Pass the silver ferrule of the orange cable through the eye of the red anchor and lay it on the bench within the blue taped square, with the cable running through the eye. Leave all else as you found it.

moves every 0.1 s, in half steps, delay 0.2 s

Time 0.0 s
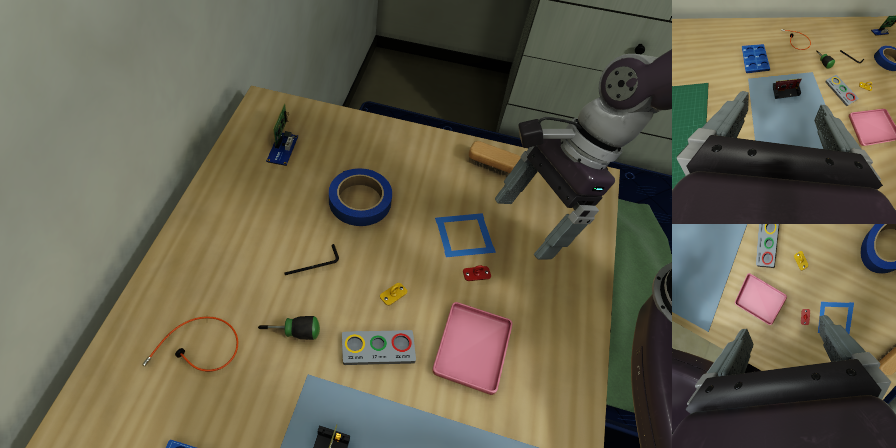C553 R567662373463591483469505595094e631569348 L525668286432556548561506579094e599576257

hold
R475506495499500504500 L500498500
R436516485498500512500
R412522477497500516500
R407524476496500517500
R407522476494502519500
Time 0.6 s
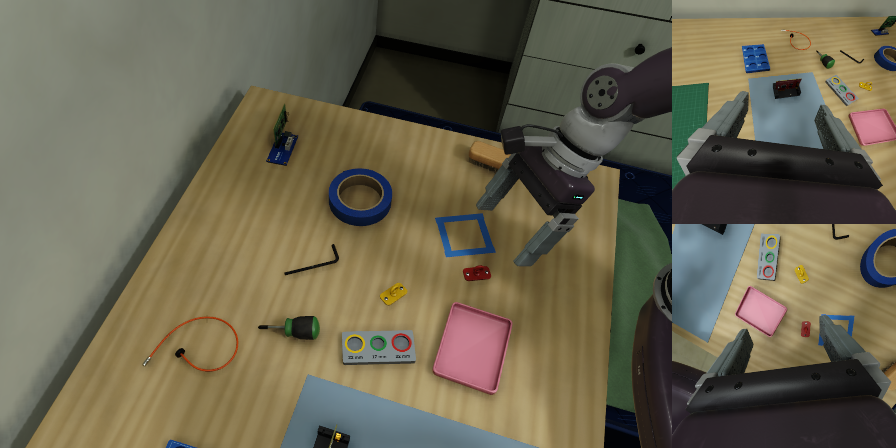C553 R555666370457589481468505595094e624570353 L525668286432556548560506579094e600576257

R407522476494502519500
R408520479496500520500
R408520479496500520500
R407520476496500520500
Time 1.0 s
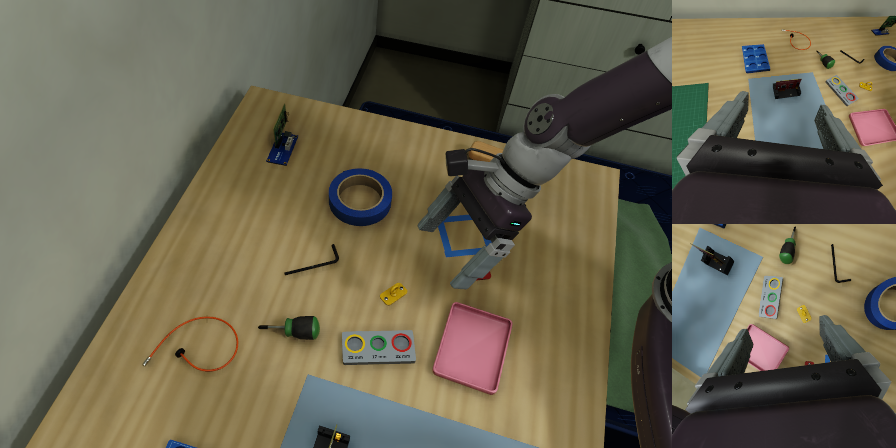C553 R534671366447582479468504595094e608574359 L525668286432556548560506579094e600576257

R407520476496502520500
R409520478494502519500
R408520479494500519500
R408520479496500520500
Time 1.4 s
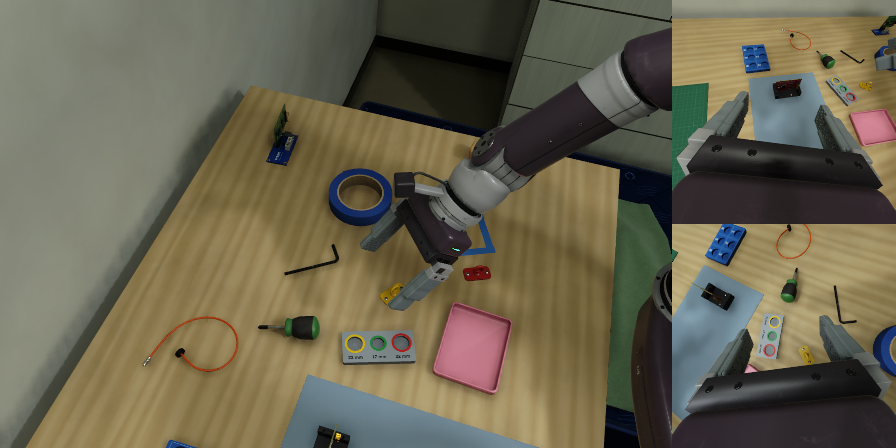C553 R513676361437574476468503595094e594582361 L525668286432556548560506579094e600576257

R409520478496502520500
R409520478496502520500
R409518478496500520500
R407518476496500520500
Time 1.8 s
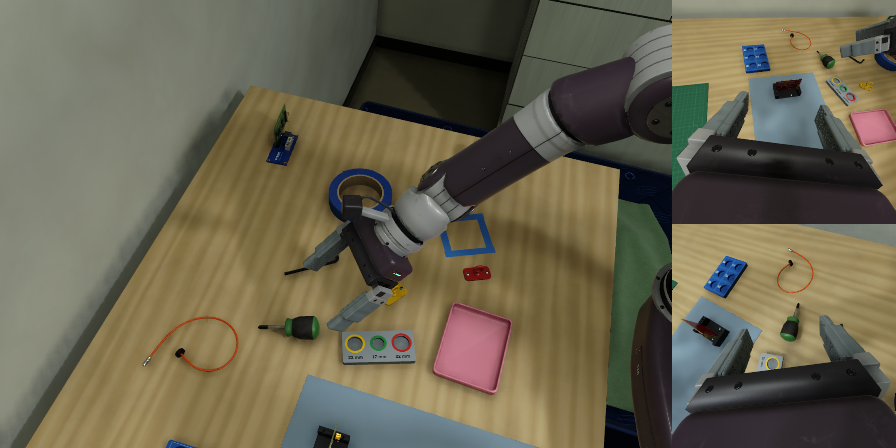C553 R492682356428564474468501595094e580594361 L525668286432556548560506579094e600576257

R409520478494502519500
R435514484495502515500
R474502494
R496494499
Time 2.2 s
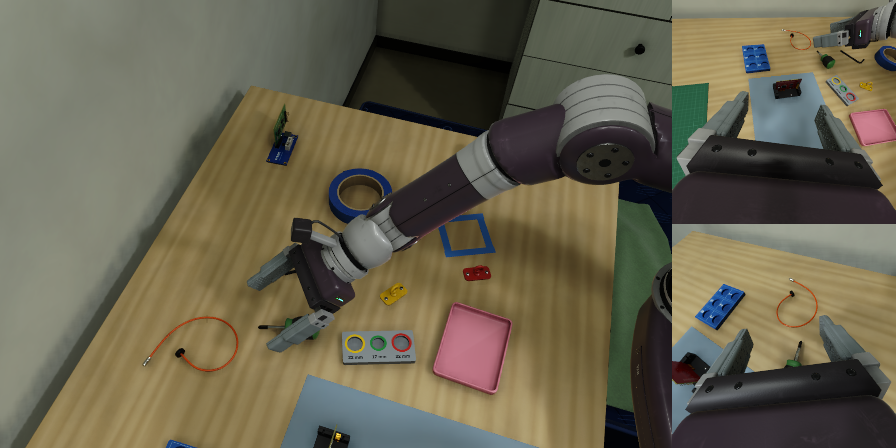C553 R474687352421554472467501595094e569607360 L525668286432556548561506579094e600576257

R500496500500500503500
hold
R500498500500500500493
R483502501
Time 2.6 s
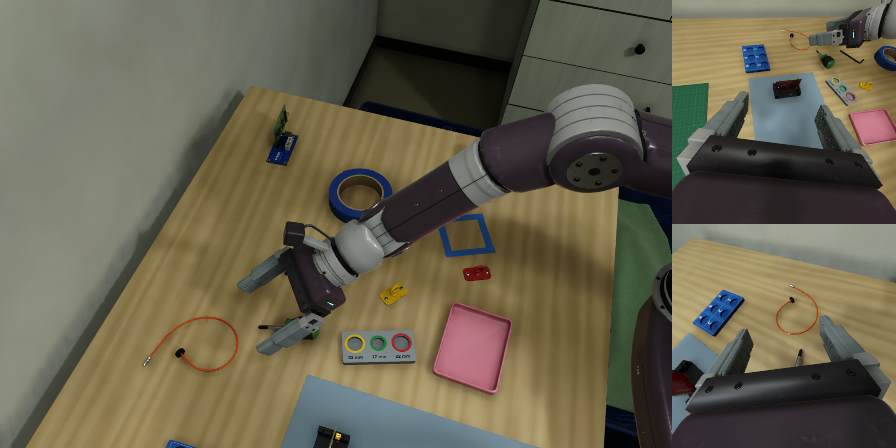C553 R473686352420553472468500595094e568607360 L525668286432556548561506579094e600576257

R458510503500502500493
R441516505502504501500
R435516505502504501493
R434514504500504500500
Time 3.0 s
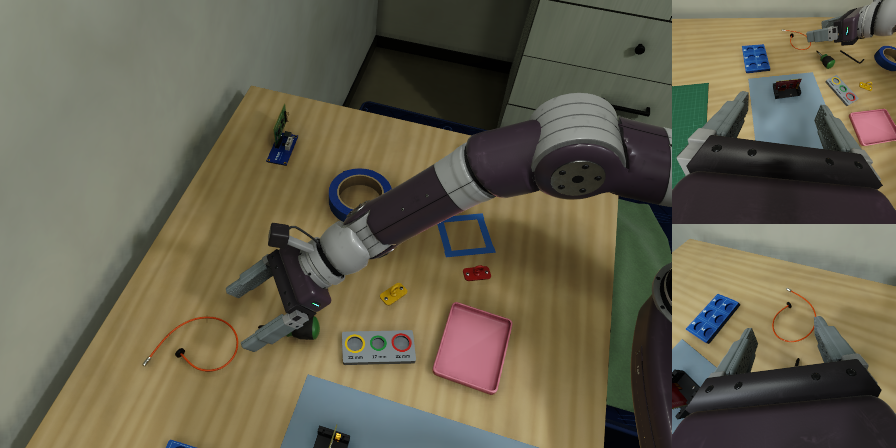C553 R465688353420553473469500595081e563613360 L525668286432556548561506579094e600576257

R436512504500504500493
R435514505502506501500
R435514505502506501494
R434514504
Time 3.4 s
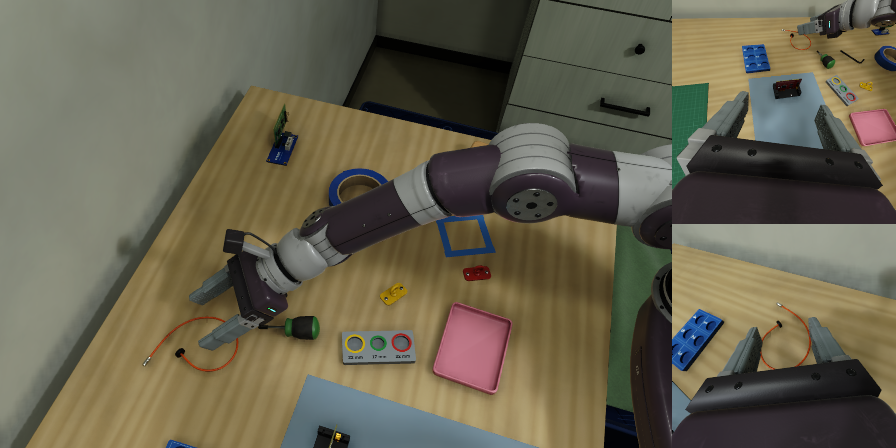C553 R450692354419554476471500596067e555624360 L525668286432556548561506579094e600576257

R431514504500504500500
R451510505
R480502504
hold
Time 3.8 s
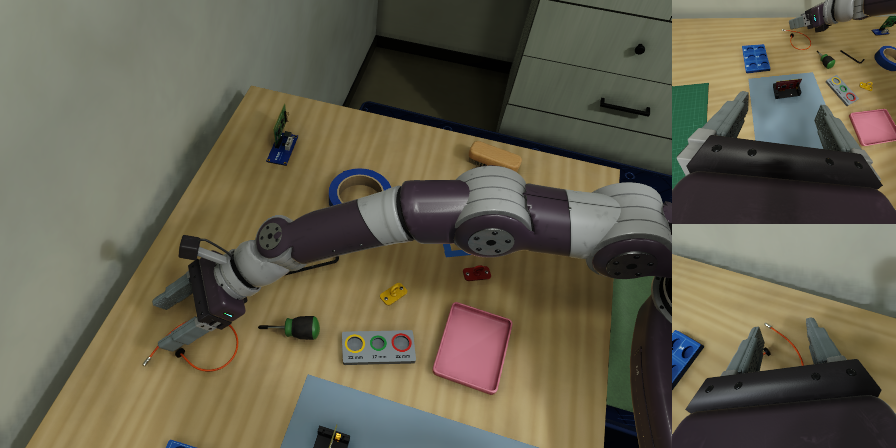C553 R437696355420555478473500596061e549641360 L525668286432556548561506579094e600576257

hold
hold
hold
hold
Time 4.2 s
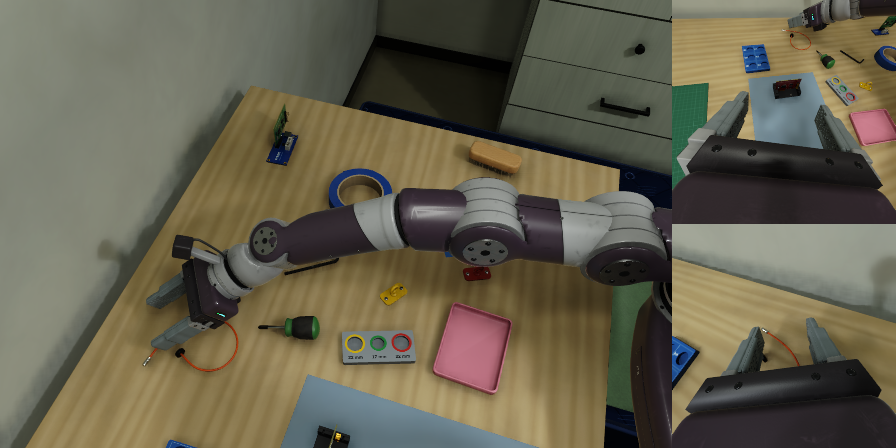C553 R436696355419555478474500596061e549643360 L525668286432556548561506579094e600576257

R504496498
hold
hold
R504498501500500500469
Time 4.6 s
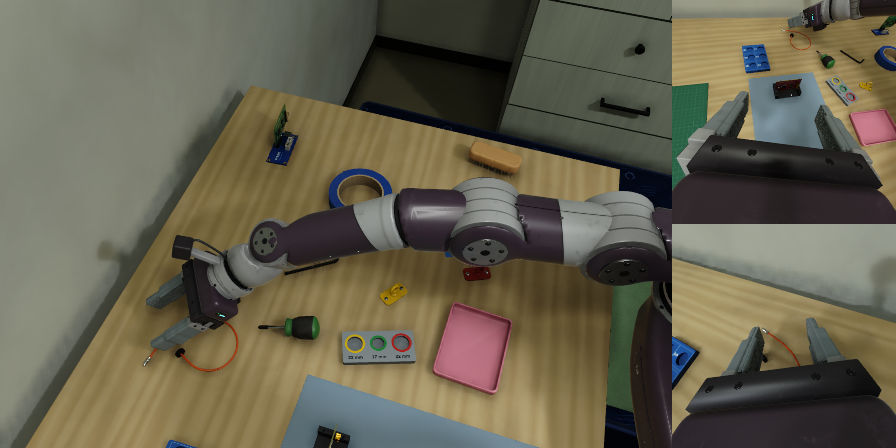C553 R436696355419554478474500596061e549642360 L525668286432556548561506579094e600576257

R509502502500502500500
R515508505502504501466
R513514503
R509518502500502500500
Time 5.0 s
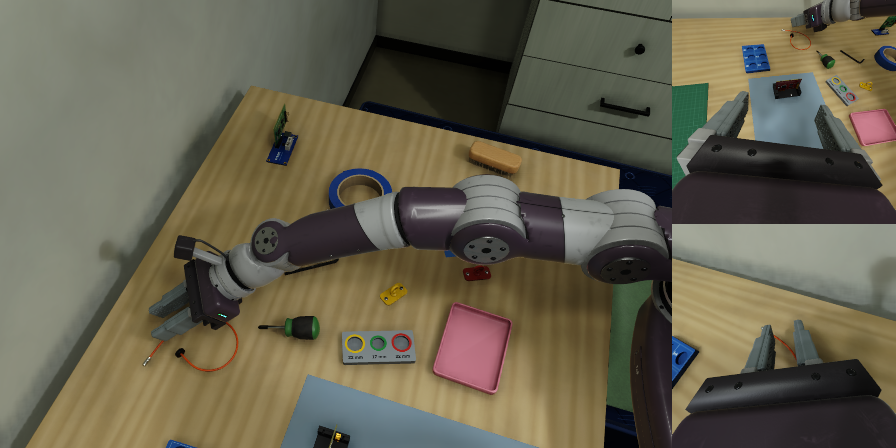C553 R438697356419554479475500597022e549640360 L525668286432556548561506579094e600576257

R506518502
R504516501
R503508500
R504502498
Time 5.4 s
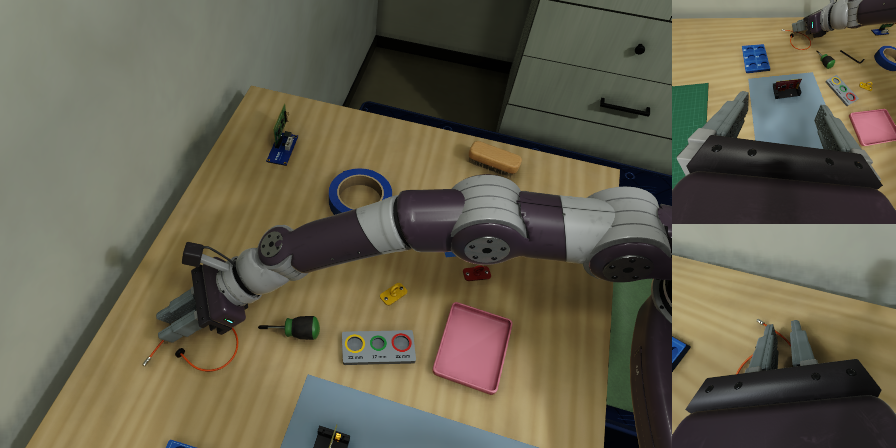C553 R438701356418554480476500597022e549642360 L525668286432556548561506579094e600576257

hold
hold
R503502500
R503506500
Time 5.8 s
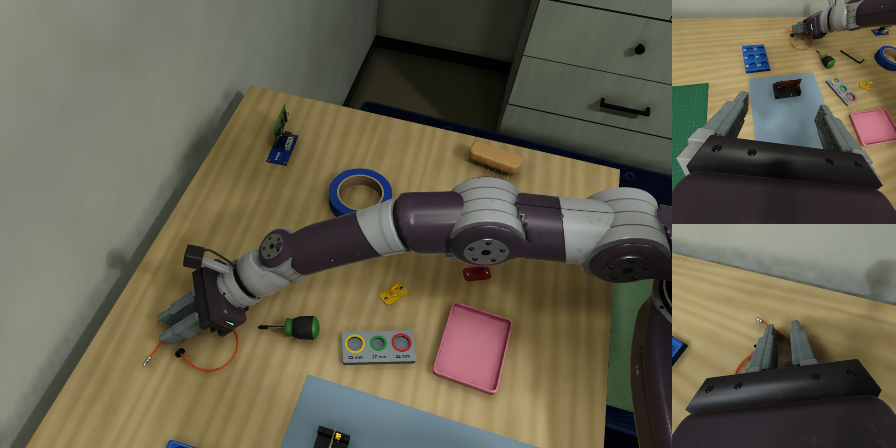C553 R438701356418554480476500597022e549642360 L525668286432556548561506579094e600576257

hold
hold
R503500500500500500484
hold
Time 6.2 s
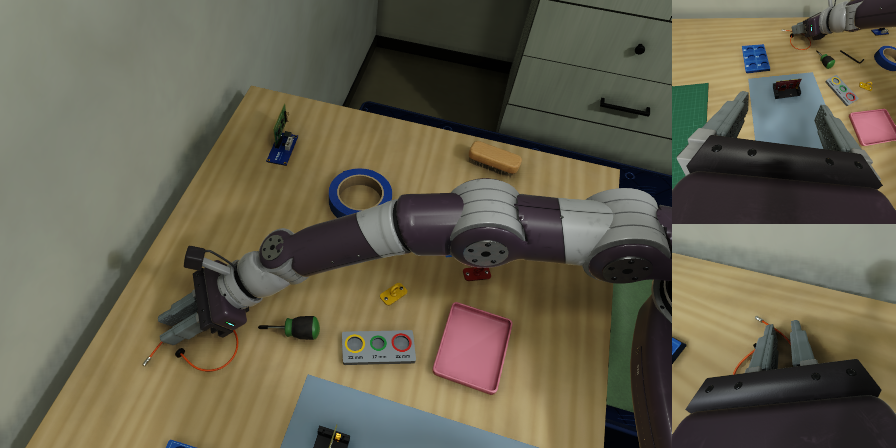C553 R438702356418554480476500597022e549643360 L525668286432556548561506579094e600576257

hold
hold
R503488500
R503466500
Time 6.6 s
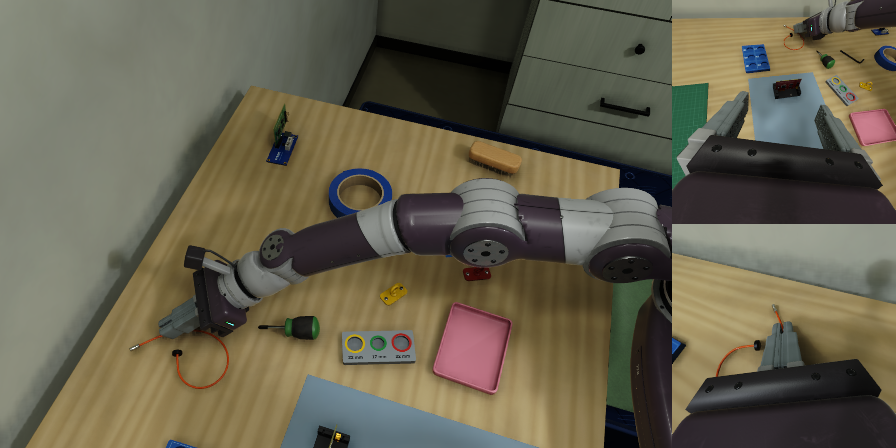C553 R438702356418554480476499597003e549643360 L525668286432556548561506579094e600576257

R504444501500508500500
R512432502500520500500
R517428504500530500500
R520426507502534501500
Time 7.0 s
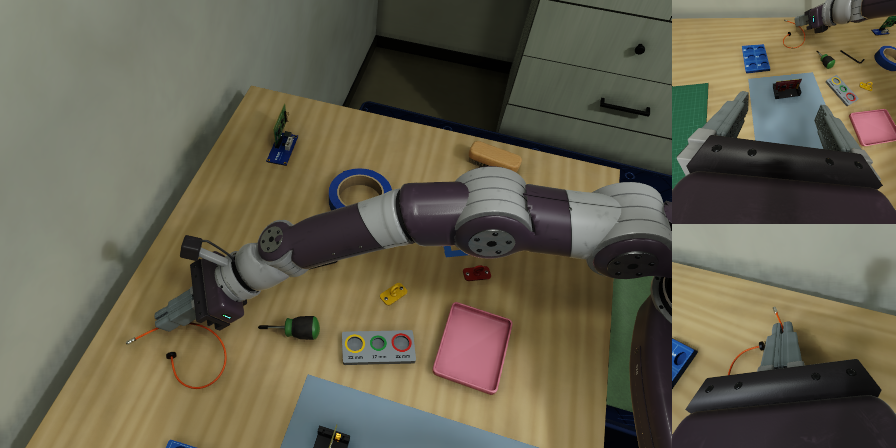C553 R439692356417554486483500599003e550632358 L525668286432556548561506579094e600576257

R520426507502536501500
R523426507500536500500
R528430508500536500500
R533434507501536498500
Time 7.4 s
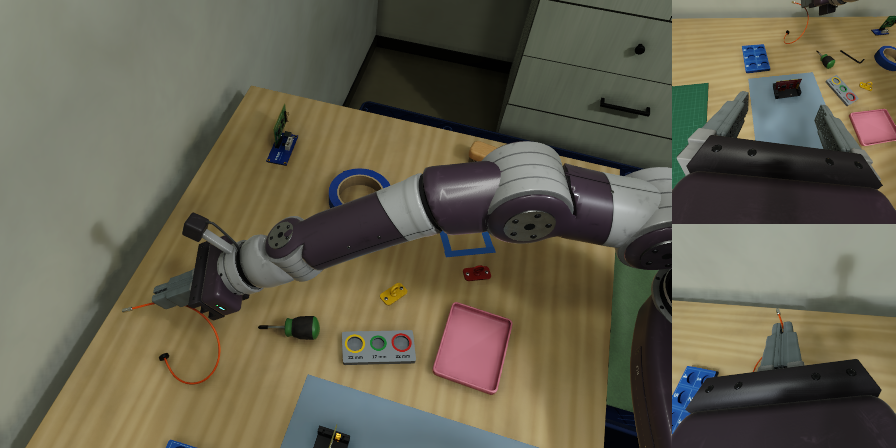C553 R442676358415553507509500600003e555617352 L525668286432556548561506579094e600576257

R540438505501536498500
R547442506501536498500
R556448505500534500500
R567454505502534501500
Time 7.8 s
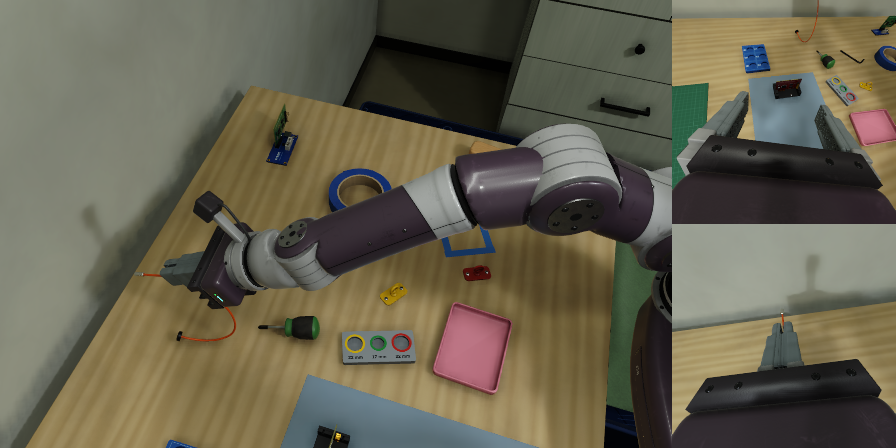C553 R450662359420553529535500594003e561606346 L525668286432556548561506579094e600576257

R577464505503532500500
R588472504501532498500
R600480503500532497500
R607482504501530498500
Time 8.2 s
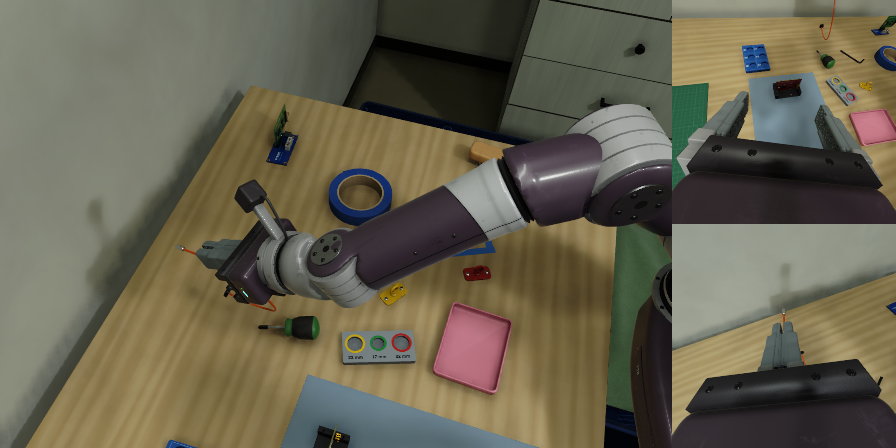C553 R466654359429552547555500583003e570595341 L525668286432556548561506579094e600576257

R610484504501530498500
R608484503501532498500
R608488503501532498500
R608490503501530498500
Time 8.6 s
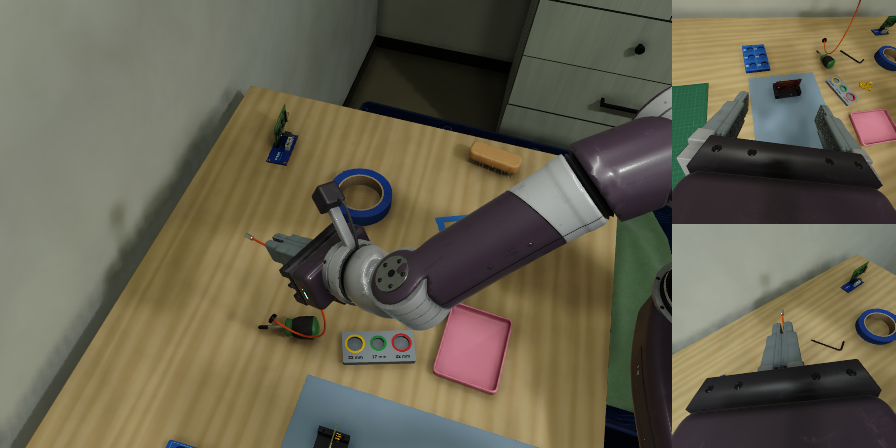C553 R490651359441552561572501569003e581585338 L525668286432556548561506579094e600576257

R611494502500530497500
R611496502501532498500
R611498502501534498500
R609502501501532498500
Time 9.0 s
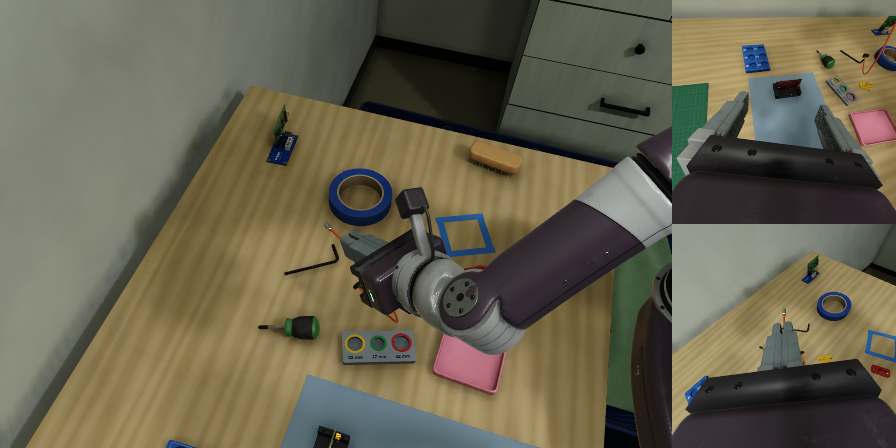C553 R513650359455552573585501552003e591580336 L525668286432556548561506579094e599576257

R612504501501532498500
R612504501501532498500
R611504500501532498500
R611506500501534498500
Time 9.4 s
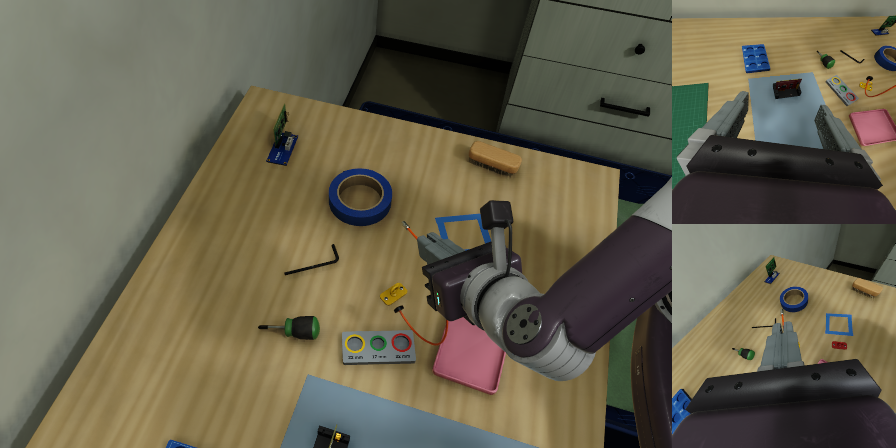C553 R537651358472552581595501532003e599576335 L525668286432556548561506579094e599576257

R587504500501526498500
R541500501500514500500
R512500502
hold
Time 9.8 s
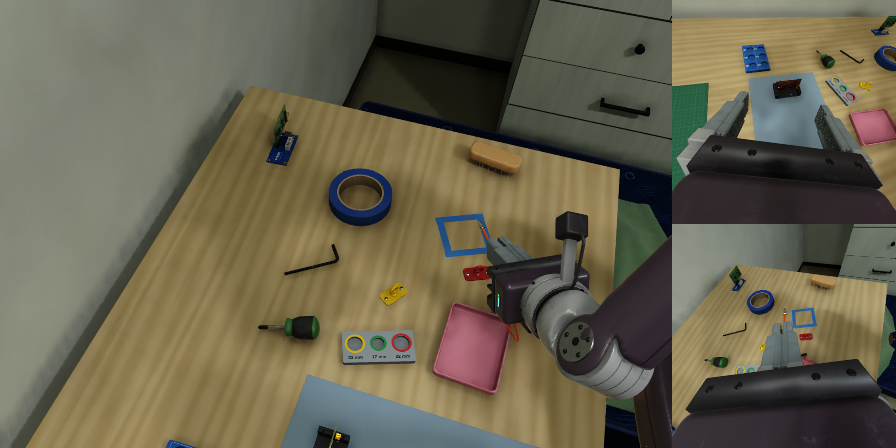C553 R554652357486551585599501516003e604575335 L525668286432556548561506579094e599576257

R502500501
hold
hold
hold
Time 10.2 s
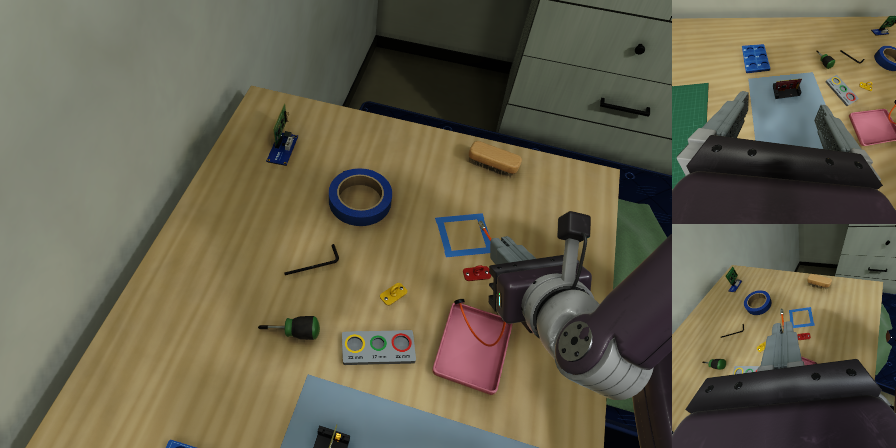C553 R554652357487551585599501515003e604575335 L525668286432556548561506579094e599576257

hold
hold
hold
hold
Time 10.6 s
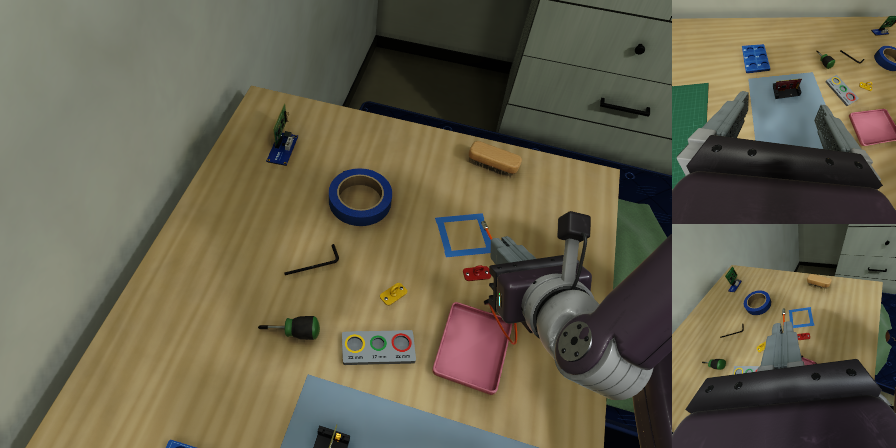C553 R554652357487551585599501515003e604575335 L525668286432556548561506579094e599576257

hold
hold
hold
hold
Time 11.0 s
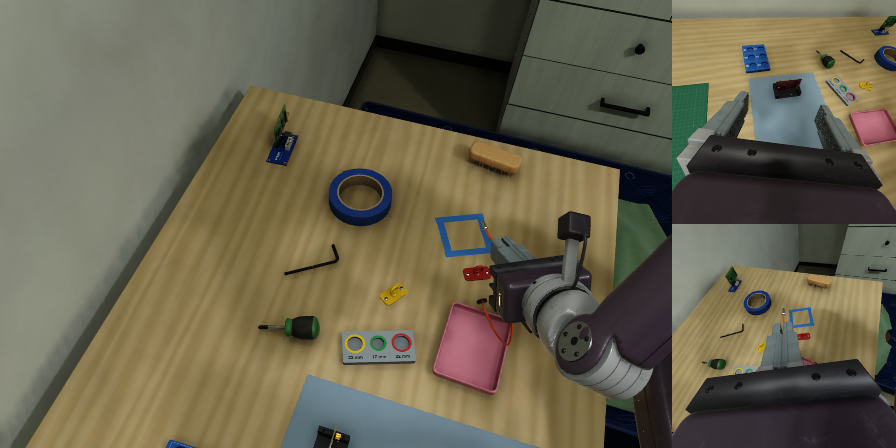C553 R554652357487551585599501515003e604575335 L525668286432556548561506579094e599576257

hold
hold
hold
hold
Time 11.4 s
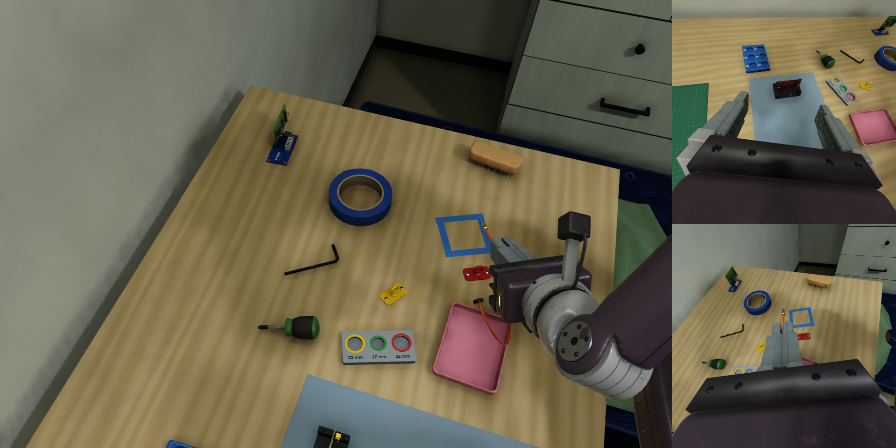C553 R554652357487551585599501515003e604575335 L525668286432556548561506579094e599576257

hold
hold
hold
R477518509501502498500
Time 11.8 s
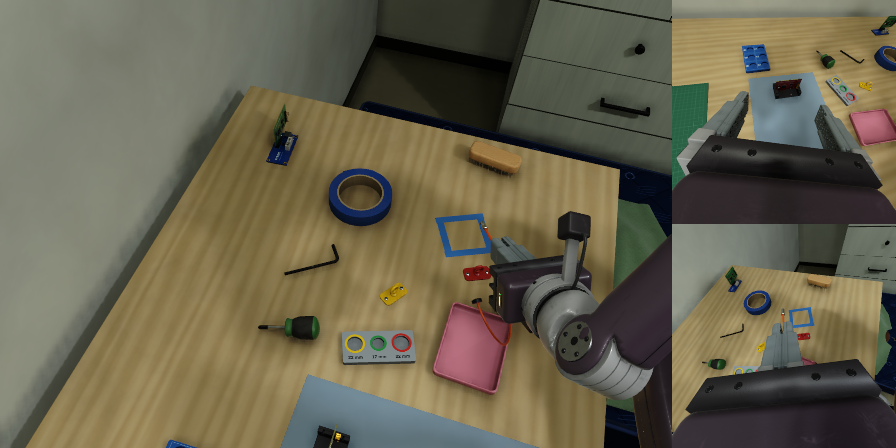C553 R554652357487551585599501515003e604575335 L525668286432556548561506579094e599576257

R453536518501506498500
R446542520503506500500
R450544518502504501500
R466552513
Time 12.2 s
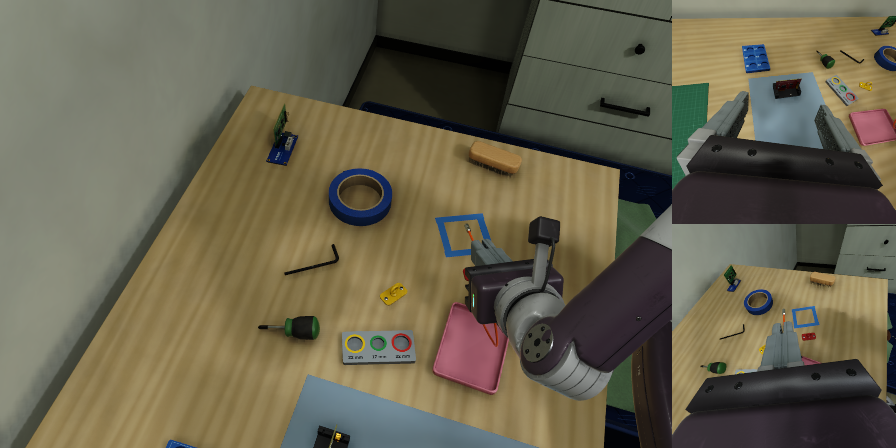C553 R546658361491550586599499511003e594580332 L525668286432556548561506579094e600576257

R485558508500500500500
R503560505500500500500
R520560501
R537558497499502502500
